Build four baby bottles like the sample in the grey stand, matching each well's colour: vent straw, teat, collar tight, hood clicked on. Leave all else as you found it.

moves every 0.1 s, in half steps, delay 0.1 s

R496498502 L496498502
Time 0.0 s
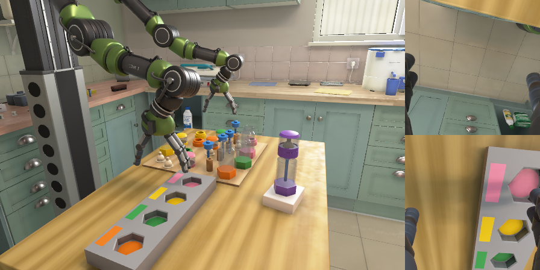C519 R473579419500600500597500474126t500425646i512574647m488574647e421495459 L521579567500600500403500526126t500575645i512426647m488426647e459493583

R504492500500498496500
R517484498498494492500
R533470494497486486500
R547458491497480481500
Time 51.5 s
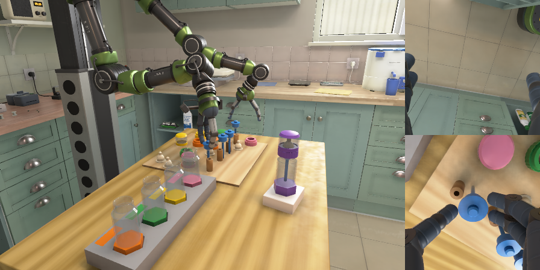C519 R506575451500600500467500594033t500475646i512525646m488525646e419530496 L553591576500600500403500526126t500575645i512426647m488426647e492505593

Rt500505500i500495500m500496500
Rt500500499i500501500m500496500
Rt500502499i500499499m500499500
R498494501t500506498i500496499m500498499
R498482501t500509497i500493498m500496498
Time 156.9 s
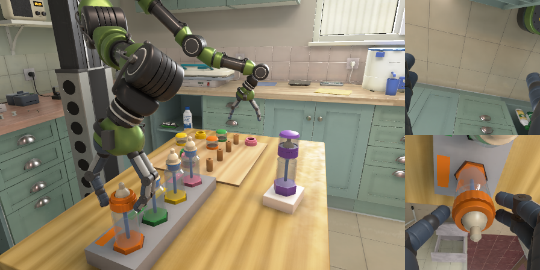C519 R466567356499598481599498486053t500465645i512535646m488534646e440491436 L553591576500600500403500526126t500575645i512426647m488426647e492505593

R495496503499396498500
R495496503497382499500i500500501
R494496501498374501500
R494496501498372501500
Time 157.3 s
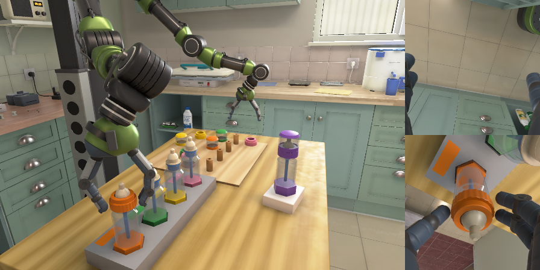C519 R466567356510598484592497539053t500464645i512535646m488534646e432506446 L553591576500600500403500526126t500575645i512426647m488426647e492505593

R496496500498372501500
R497498499497372499500
R499496498497372499500
R498496496497378499500t500504501i500496500m500496501
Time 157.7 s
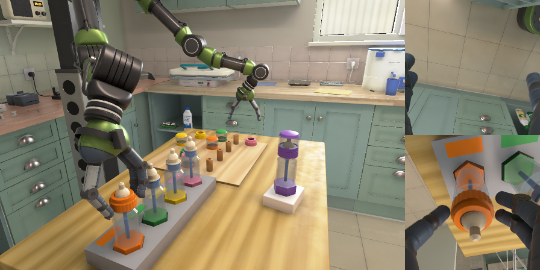C519 R466567356518598496540497592053t500464645i512535647m488534646e424513452 L553591576500600500403500526126t500575645i512426647m488426647e492505593

R496496497496408497500i500495500
R497496499496442497500t500505500i500495500m500495500
Rt500505500i500494500m500494500
R497498504500500500500t500505500i500494500m500494500
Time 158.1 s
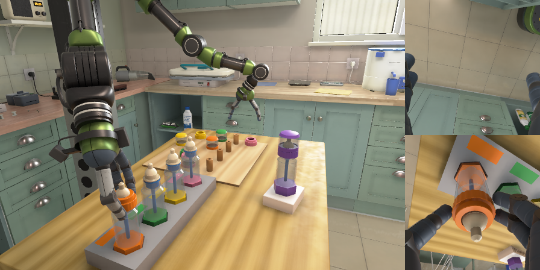C519 R466567356518598505483498599046t500468646i512531647m488531647e420513451 L553591576500600500403500526126t500575645i512426647m488426647e492505593

R497498504500538500500t500501500i500499500m500495500
R497500506500574500500t500506499i500495499m500496499
R497500506500600500500t500519494i500486496m500487496
R498500505498606501500t500530487i500477492m500478492
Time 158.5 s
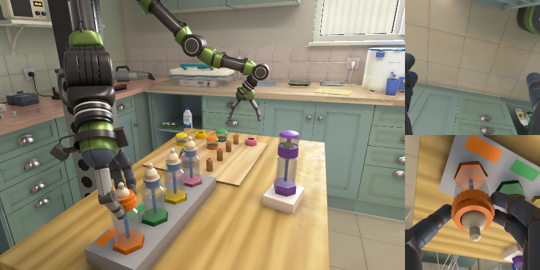C519 R466567356520598501505497600041t500470646i512529647m488527647e422514453 L553591576500600500403500526126t500575645i512426647m488426647e492505593

R496498502498578501500t500532486i500475491m500476491
R498498501498544501500i500474491m500475491
Ri500473491
hold
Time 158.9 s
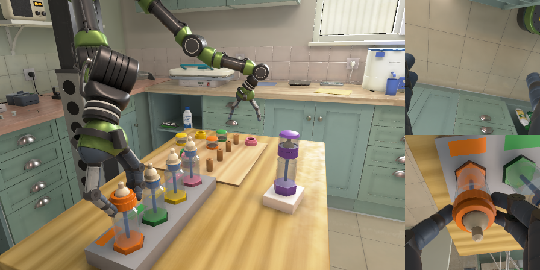C519 R466567356518598493545498590038t500473644i512529647m488527646e424514453 L553591576500600500403500526126t500575645i512426647m488426647e492505593

hold
hold
R499498503500520500500
R497498504498540501500
